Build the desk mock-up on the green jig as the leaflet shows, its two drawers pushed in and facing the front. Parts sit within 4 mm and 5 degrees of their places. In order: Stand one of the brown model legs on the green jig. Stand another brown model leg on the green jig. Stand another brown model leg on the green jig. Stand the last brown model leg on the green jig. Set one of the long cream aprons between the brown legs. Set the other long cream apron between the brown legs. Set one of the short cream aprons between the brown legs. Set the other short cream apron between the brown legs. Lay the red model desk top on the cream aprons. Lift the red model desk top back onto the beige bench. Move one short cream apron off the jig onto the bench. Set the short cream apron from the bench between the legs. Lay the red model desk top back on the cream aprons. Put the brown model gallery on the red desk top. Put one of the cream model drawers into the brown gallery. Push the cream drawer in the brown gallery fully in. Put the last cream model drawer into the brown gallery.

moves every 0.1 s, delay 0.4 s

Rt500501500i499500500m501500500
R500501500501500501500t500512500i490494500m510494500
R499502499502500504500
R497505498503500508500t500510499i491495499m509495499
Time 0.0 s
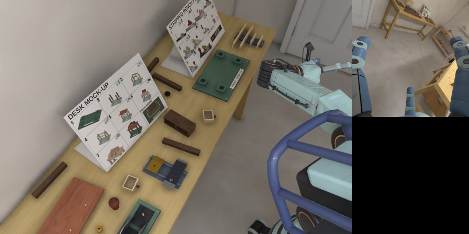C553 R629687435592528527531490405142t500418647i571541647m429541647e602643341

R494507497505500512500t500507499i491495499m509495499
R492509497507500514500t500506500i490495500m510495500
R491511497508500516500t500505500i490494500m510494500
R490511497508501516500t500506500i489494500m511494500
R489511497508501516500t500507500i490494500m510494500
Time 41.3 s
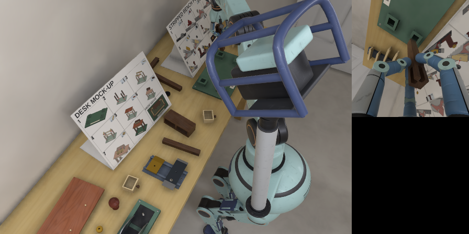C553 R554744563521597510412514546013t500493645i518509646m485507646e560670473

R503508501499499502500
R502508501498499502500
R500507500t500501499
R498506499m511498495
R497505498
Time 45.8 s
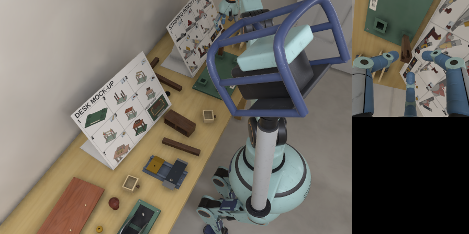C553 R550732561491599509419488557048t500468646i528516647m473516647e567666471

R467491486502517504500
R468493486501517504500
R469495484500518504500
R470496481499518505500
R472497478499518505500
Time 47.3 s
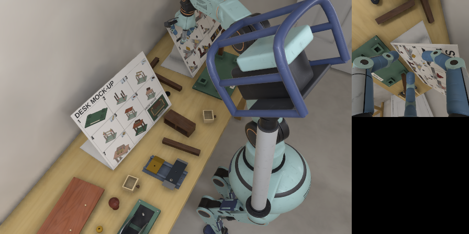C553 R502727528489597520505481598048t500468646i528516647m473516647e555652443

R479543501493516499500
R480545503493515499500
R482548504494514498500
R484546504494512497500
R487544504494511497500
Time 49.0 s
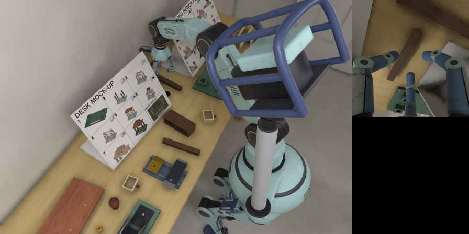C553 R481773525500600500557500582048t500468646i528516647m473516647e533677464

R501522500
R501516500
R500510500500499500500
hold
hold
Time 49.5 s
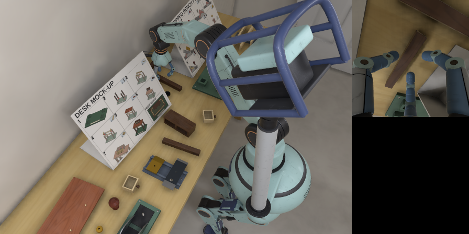C553 R482783524500600500556500583048t500468646i528516647m473516647e531680465

R500500500t500505500i496497500m505497500
hold
Rt500505500i496497500m505497500
Rt500505500i495497500m505497500
Rt500505500m505497500
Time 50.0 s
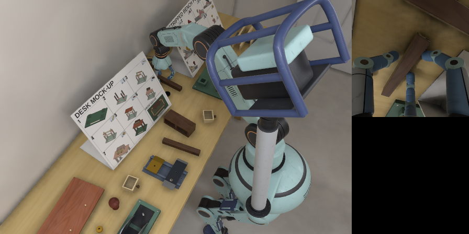C553 R482785524500600500556500583046t500469646i527516647m474516647e531681466

Rt500505500i495497500m505497500
Rt500499500i495497500m505496500
Rt500499500i495497500m500499500
Ri495496499m499499499
Rt500503499i498498499m504497498
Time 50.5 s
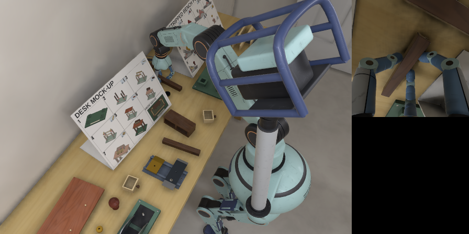C553 R482785524500600500556500583032t500476647i521512647m480512647e531681466

Rt500507497i495497497m509495496
Rt500511496i492495495m512493495
Rt500511496i491494495m509493495
Rt500511496i495493496m504493497
Rt500510496i498493498m501492498
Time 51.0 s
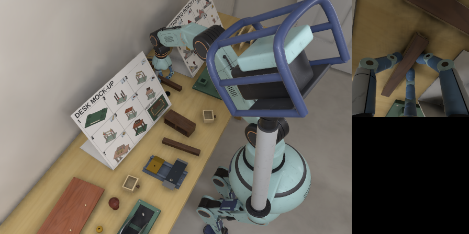C553 R482785524500600500556500583025t500475647i516510646m485510646e531681466

Ri500493499m500492499
hold
R500499500
R500495500i500492498m500492498
R501489500
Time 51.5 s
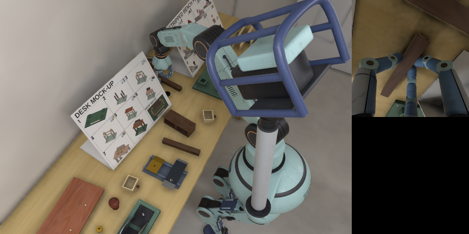C553 R482785524500600500556500583019t500476646i511509644m490509644e531681466

R504479498500501500500i501492499m499491498
R508470494501502501500
R516465488503502504500i495496497m506495496
R524465482505503506500
R529465479505504508500
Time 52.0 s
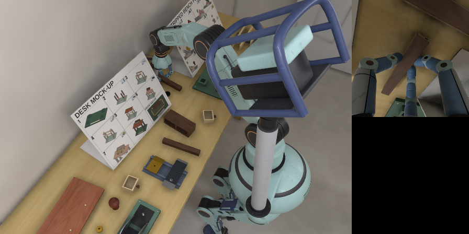C553 R482780524500600500556500583019t500475647i511508644m490508645e532678464

R531466478505505510500
R532470480506506511500i499495498m502494498
R531474484507507512500
R527479490508507512500
R524485496509508512500
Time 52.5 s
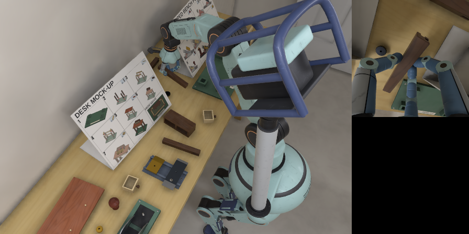C553 R493763516489599508561500579016t500476646i508509643m493509643e548657448

R523491501511509510500
R521495504512510507500
R518498505513510505500
R516500506514510503500
R514501508515510502500
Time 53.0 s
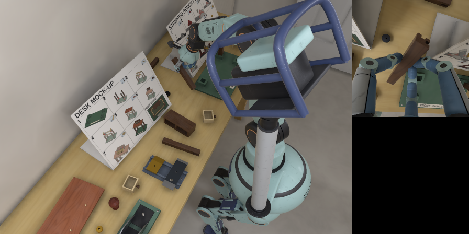C553 R508752511469591526571504570016t500476646i508509643m493509643e563646430

R512502509515510502500
R511502510515509501500
R509502510516509501500
R508501510516510502500
R506499510515510502500
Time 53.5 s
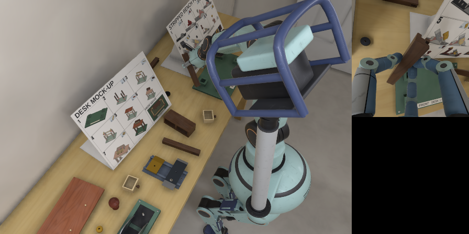C553 R517751516470578555583494555016t500476646i508509643m493509643e566644423

R506497510514512501500
R505495510513513501500
R503496507512513500500
R503496505511514500500
R503497503510516500500
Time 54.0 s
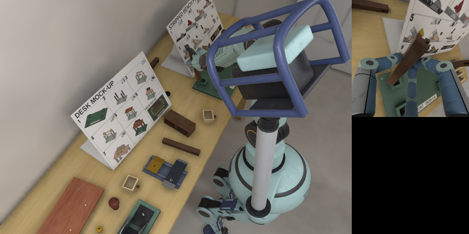C553 R522750522480558579592484536016t500476646i508509643m493509643e562646427

R503497500509516499500
R504498497509516499500
R505499495509516499500
R506501493509516499500
R506502493509516499500
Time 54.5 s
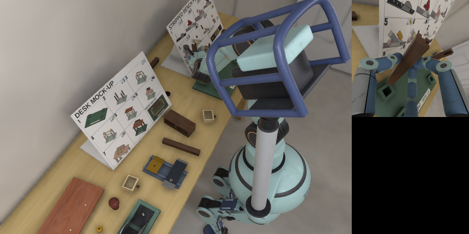C553 R525747525506539592598480502016t500476646i508509643m493509643e554650433

R506503493508515499500
R506504493508514499500
R505504495506510499500
R503503496504506499500
R502501498503503500500
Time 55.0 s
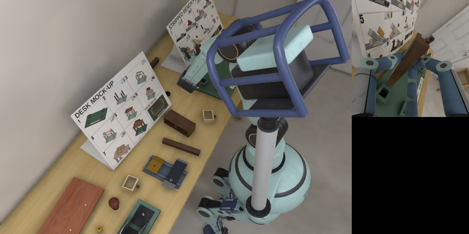C553 R529747522534524591594481471016t500476646i508509643m493509643e542656439

hold
hold
hold
hold
R500501500497500502500
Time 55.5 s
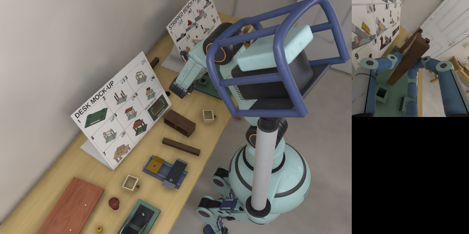C553 R531748520543517588590483459016t500476646i508509643m493509643e536660441

R500501500495500503500
R501501500495500503500
R501501500494500504500
R501501500494500504500
R501501500494500504500
R501501500494500503500
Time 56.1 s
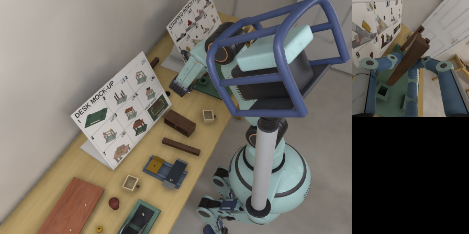C553 R531749520543524587590484460016t500476646i508509643m493509643e539658440

R501501500494500503500
R501501500494500504500
R501501499494500504500
R501501499495500504500
R501501500495500503500
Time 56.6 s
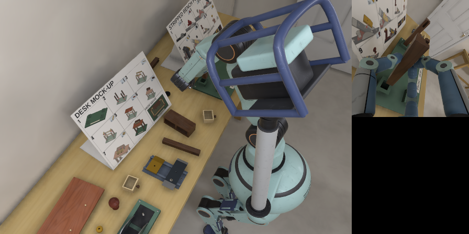C553 R532750520541537583591485462016t500476646i508509643m493509643e544655438

R500503501497500502500
R499504502
R499505504
R499505505
R498504504
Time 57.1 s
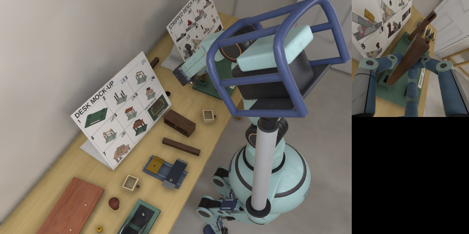C553 R532751520538546580592487463016t500476646i508509643m493509643e547653436

R498504503
R500503498504500502500
R503503492509500503500
R504504487512500503500
R504504487512500503500
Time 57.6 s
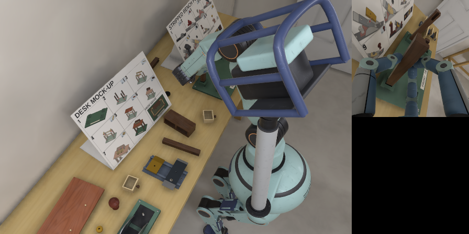C553 R531754522538546580592488463016t500476646i508509643m493509643e545654438

R503504489510500503500
R503504491508500503500
R501503495505500501500
R500500499
hold
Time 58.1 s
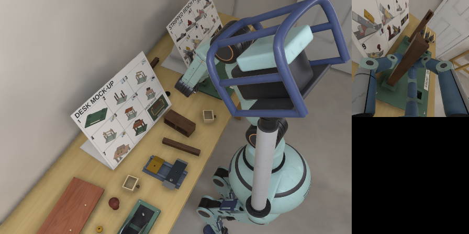C553 R533756516536531588592501462016t500476646i509509643m493509643e541657439

hold
R500502499
R501505499501500501500
R501506499i498495499
R500505499t500508497i498497499m501496498
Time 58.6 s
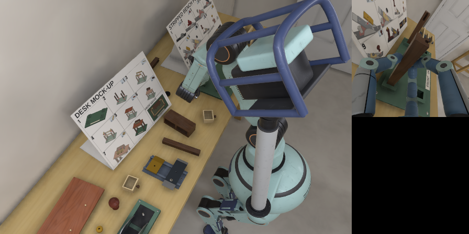C553 R533756515536529589592503462016t500476646i509509643m493509643e539658439

R500503499t500503499i499499499m500498499
Rt500499500i501500500m499500500
Rt500497500i503501500m497501501
Rt500495500i505502501m495502501
Rt500490499i516506502m482508502
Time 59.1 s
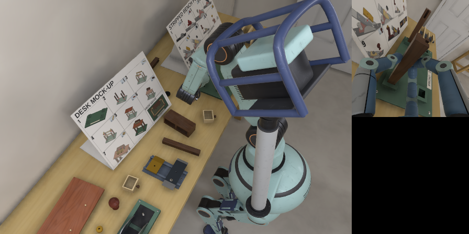C553 R533758514536528589592504462017t500475647i508509643m493509643e537660440

Rt500493500i515506503m483506503
Rt500499500i512504502m486504502
hold
Ri503501501
hold
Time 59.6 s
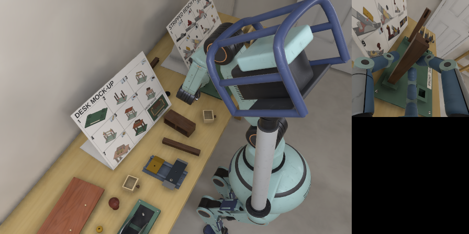C553 R533758514536529589592504462041t500466646i521514645m480515645e537659440

Ri502500501
hold
Ri501500500
R498499496
R496498491
R492496485500499501500
R489496481499498502500
R484501484497494504500
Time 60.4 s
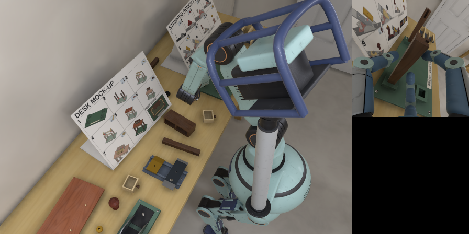C553 R533758514536529589592504462048t500468647i528516647m473516646e537659440

R480508490494491507500
R479512497492489508500
R478514501491487509500
R477514503490487510500
R478513505489487509500
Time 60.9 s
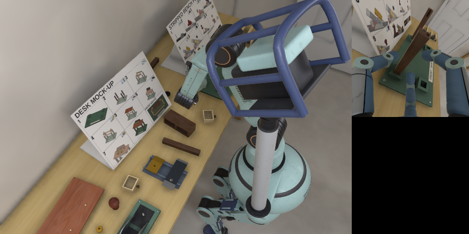C553 R527758506528533590594507468048t500468647i528516647m473516646e539657435

R479511508489487509500
R478510510489487509500
R477509511488487509500
R475508512488488509500
R475506512487489508500
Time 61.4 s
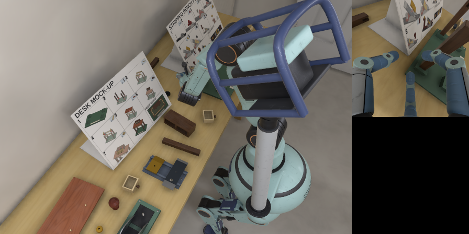C553 R512766508498553585597520490048t500468647i528516647m473516646e544654435

R474504512485490507500
R472502512484492506500
R471500513484493506500
R470497514483494505500
R470495514482496504500
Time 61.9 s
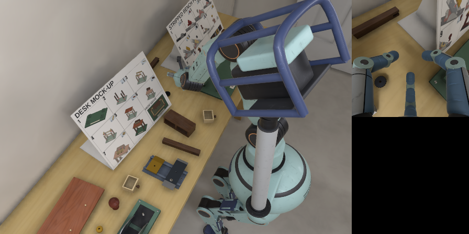C553 R499771513475567570594533503048t500468647i528516647m473516646e547654439

R466493514482497505500
R464491514482498504500
R464490515483499502500
R467490517484502499500
R472490519486505494500
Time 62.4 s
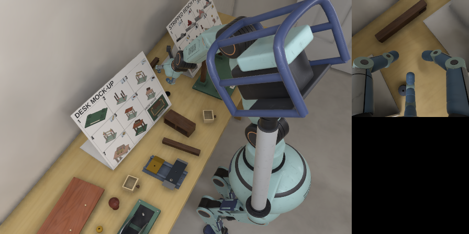C553 R483771519462582542591542500048t500468647i528516647m473516646e545658446

R478492520488508491500
R484495519490510489500
R488499518491510488500
R493504518492510488500
R497509517493510488500
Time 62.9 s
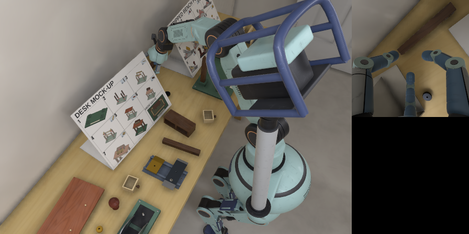C553 R465765528469594516592533482048t500468647i528516647m473516646e536670458

R501512515493510490500
R504513513494509492500
R505511510496507494500
R503508506497504496500
hold
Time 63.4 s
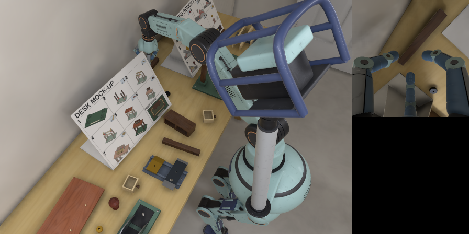C553 R463768537493600504591508460048t500468647i528516647m473516646e525693471

R500501501
hold
hold
R500504499
R500508499
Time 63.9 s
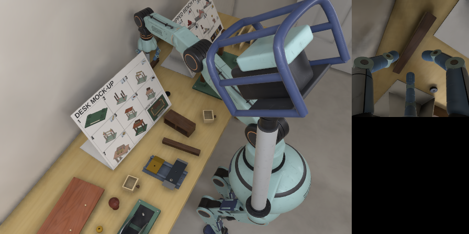C553 R464772540500600500589500454048t500468647i528516647m473516646e523705476

R500514498
R501520498
R501522498
R500521499
R500517499
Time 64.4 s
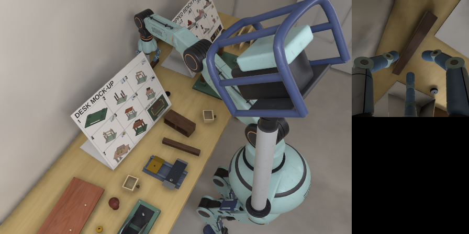C553 R464777539500600500589500454048t500468647i528516647m473516646e523704476

R500510500
R500504500
R500502500
Rt500505500i496498500m503498501
hold
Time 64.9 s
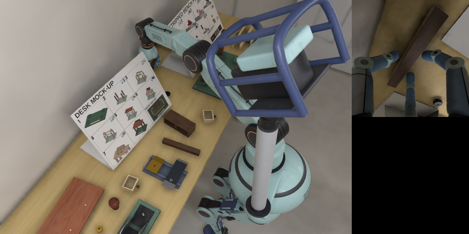C553 R465785539500600500589500454048t500468647i528516647m473516646e522706476

Rt500505500i496498500m504498500
Rt500505500i496498500m505497500
Rt500505500i496498500m505497500
Rt500505500i496498500m504497500
Rt500501500i496498500m505497500
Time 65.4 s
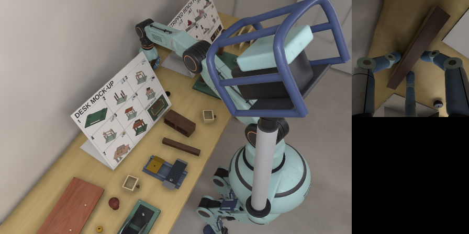C553 R465786539500600500589500454040t500473647i524514647m476514647e522706476

Ri496497500m505497500
Ri500499500m505496500
Rt500504499i498498499m502498499
Rt500508497i494496497m505496496
Rt500511496i490494495m509494494
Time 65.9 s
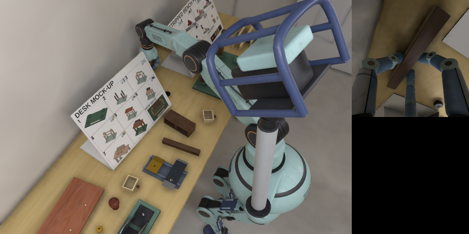C553 R465785539500600500589500454030t500476647i519512647m482512647e522706476

Rt500511496i491493496m509493495
Rt500511496i495493497m506493497
Rt500510496i498493498m502492498
Ri496494497m505494497
hold
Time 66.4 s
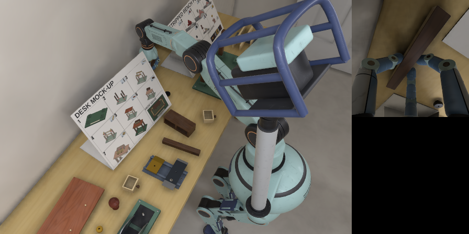C553 R465786539500600500589500454021t500477647i513511644m488510644e522706476

R500499500
R500494500
R499488500
R498476499501499500500
R497465498502498501500m503493497
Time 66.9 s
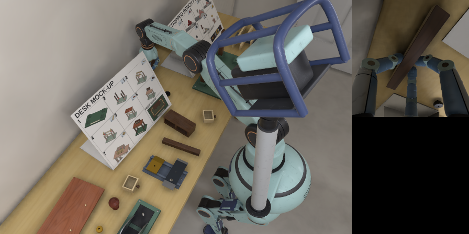C553 R465785539500600500589500454020t500477647i512510644m490510644e522706476

R494456496505496503500
R491452494507494504500
R491449494509494505500
R492449496509494506500
R493448497509493507500
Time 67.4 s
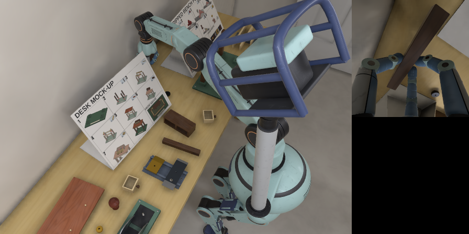C553 R463771538497600504590504457020t500477647i512510644m490510644e524698473

R494449498509493507500
R495449498510493508500m502493498
R495448498510493510500
R495450494509493511500
R495451490509493512500
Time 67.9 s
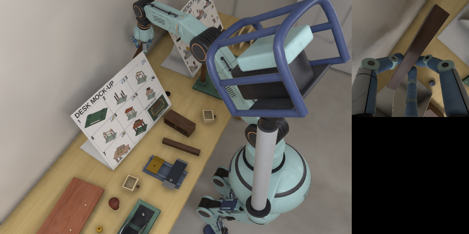C553 R458742536484597519593521471020t500477647i512510644m490510644e529679462

R496453482509492513500
R499457474508492514500
R502464464507491514500
R505472458507491513500
R506480453507491511500
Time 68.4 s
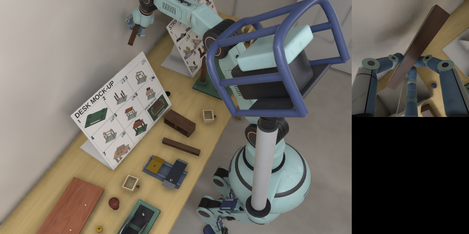C553 R455713530458584533588547492020t500477647i512510644m490510644e541662450

R506487451507491510500i497494498m502492498
R506496449507492508500
R505504449507492507500
R502513450509492505500i496495498m504494497
R501519452510493503500
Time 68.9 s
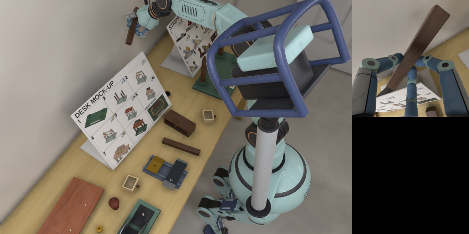C553 R457700509437569535576564511020t500477647i512510644m490510644e559647428

R499524453510492502500
R498527454511492501500
R498529455511492499500
R497529455511491499500
R495530456511491499500
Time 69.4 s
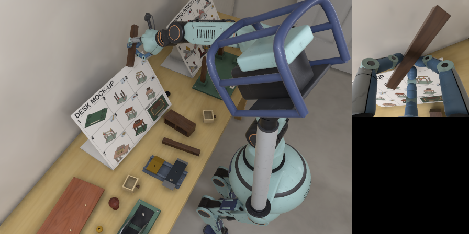C553 R458709480425556536566566535019t500477647i511510644m490510644e573643415

R494530457510491498500
R493530459510492497500i498494497
R492528463509493497500
R493521472506494497500
R496512483504496498500
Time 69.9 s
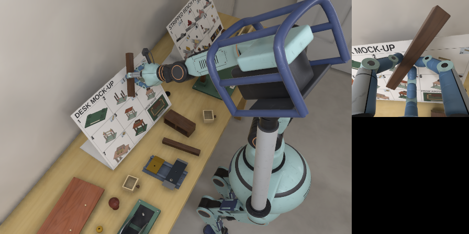C553 R457724458421550536561556556019t500477647i511510644m490510644e574643417

R499506493
R500502498
hold
hold
B500499500
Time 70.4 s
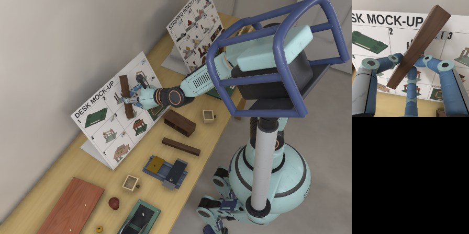C553 R454734445420549535558546567019t500477647i511510643m490510644e567644419

B499497500
B497495500
B495492500
B494489500
B493486500
B492484500
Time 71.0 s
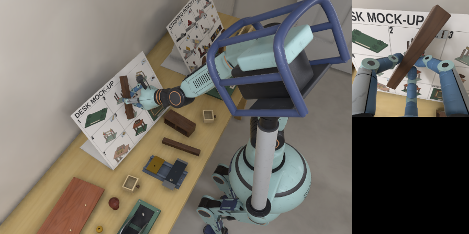C553 R455734446420549535558547567019t500477647i511510643m490510644e568644419

B490481500
B489479500
B488477500
B487475500
B485472500
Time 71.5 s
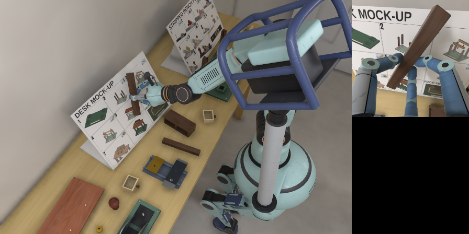C553 R463734452420549535558547567019t500477647i511510643m490510644e576644424

B484470501
B483468501
B483467500
B482466500
B481464500
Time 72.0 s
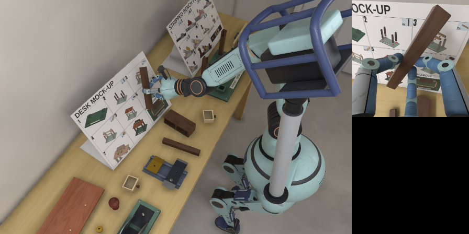C553 R476734460420549535558547567019t500477647i511510643m490510644e589644433

B480463500
B480462500
B480462500
B480461500
B479460501
